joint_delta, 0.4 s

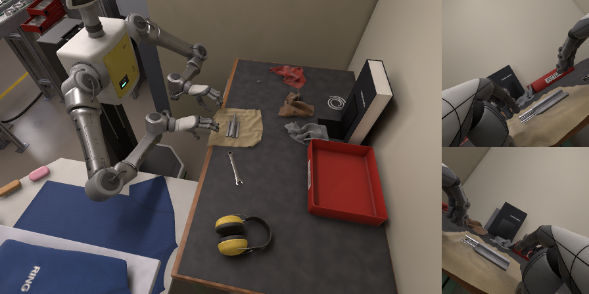R joints 37 59 -79 135 -36 -72 101, 536 -132 956, 64 21 -74, 74 10 66, 104, tips 9 -10 133, 24 112 134, 6 112 136, -11 113 131. L joints 42 38 -83 130 -35 -88 93, 531 29 955, 65 -18 -74, -74 7 -67, 54, tips 13 -15 134, 25 -86 135, 7 -86 135, -11 -87 131. Torso joints 718. Base. Camera 775 -879 1820, -14 61 -78, 98 22 -1

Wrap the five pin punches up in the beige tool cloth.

R482485495468430506509478t502514501i501485501m500489500r500489500 L501495475469449506515501t500500500i500500500m500500500r500500500 B500500500
